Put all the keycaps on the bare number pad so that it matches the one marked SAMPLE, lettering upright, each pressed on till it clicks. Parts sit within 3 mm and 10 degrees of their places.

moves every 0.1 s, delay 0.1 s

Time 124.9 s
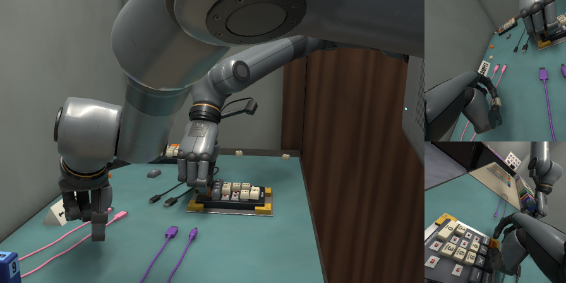C515 R494582451500600500470500405009t517528607i525564609m506544574r487540566e570506521 L453581407500600500542500409004t517469607i525441609m506456567r487459559e503493315

hold
Rt500500501
hold
R500499500
R500498500
R500497501
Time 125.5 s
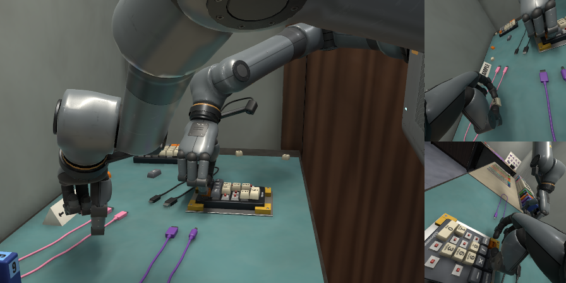C515 R494581451500600500470500405009t517528608i525564609m506544574r487540566e570506521 L453580407500600500542500409004t517469607i525441609m506455566r487459559e503491315

R500496505e503495501
R500497508e503494501
R500500509
R500502508 L501499500
R500504505 L504492503500497500500
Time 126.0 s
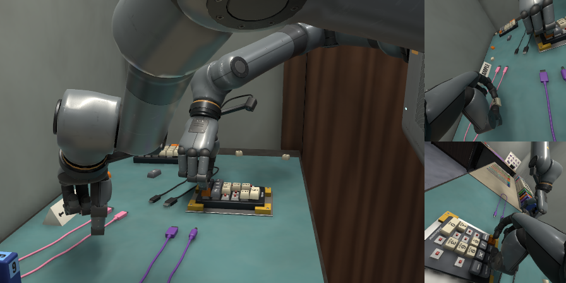C515 R494581454500600500470500405009t517528608i525564609m506544574r487540566e571504521 L453580407500600500542500409004t517469607i525441609m506455566r487459559e503491315

R500505501 L510485508500494501500
L521488515500489500500
L530496521500483500500
R500497500t501500500 L536500528500478500500
R499491500500501500500 L541500533500474500500
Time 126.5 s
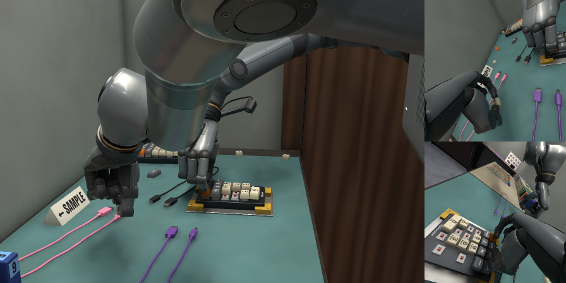C515 R494582455500600500470500405009t517528608i525564609m506544574r487540566e571505521 L464576414500600499560499420004t517469607i525441609m506455566r487459559e504492313

R495485501500504500500 L543499534501473501500e484517527
R491484502500507500500 L544499534501473501500e482514537
R480489504499514500500 L544499534501474500500e482512547
R471497506499522500500 L543501533500474500500e484513556
R463499508500528500500 L543500534500474500500e488515563
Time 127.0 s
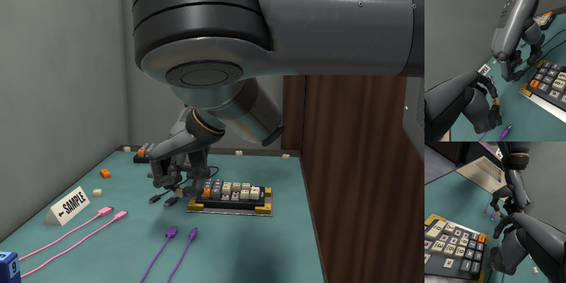C515 R488575456500600500455500411009t518528608i525564609m506544574r487540566e571502521 L487575431500600500590500457004t517469607i525441609m506455566r487459559e496501329

R458500509500531500500 L543501533500474500500e495517567
R456500508500532500500 L540501529500476500500e501516563
R456500508500532500500 L534503525499479500500e506514556
R456500508500533500500 L523508518499485500500e507514539
R456501508500533500500 L514511511500492500500e506512523
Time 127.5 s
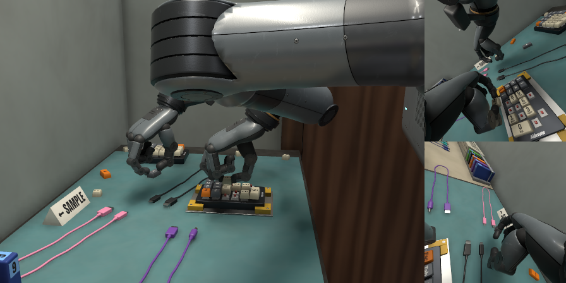C515 R465575461501600500413501450009t518528608i525564609m506544574r487540566e563503517 L508576446500600500600500499004t517469607i525441609m506455566r487459559e495510362

R455501508500533501500 L507510504500496500500
R456501508501532501500 L502507501
R460504508501530501500
R466506507501526501500
R476511505501519500500
